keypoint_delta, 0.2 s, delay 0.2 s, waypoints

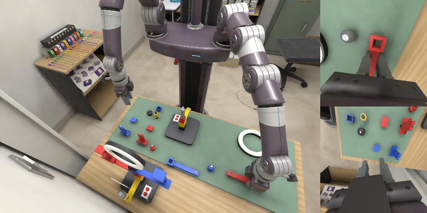R -223 569 511, 0 100 1, -8 1 -100, 32. L 308 737 150, 1 100 -1, -41 0 -91, 21. Base. Camera 765, -8 78 62, 99 11 0

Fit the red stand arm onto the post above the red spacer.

R499500501501500499501500499 L493429508517500518485500483 B500500500
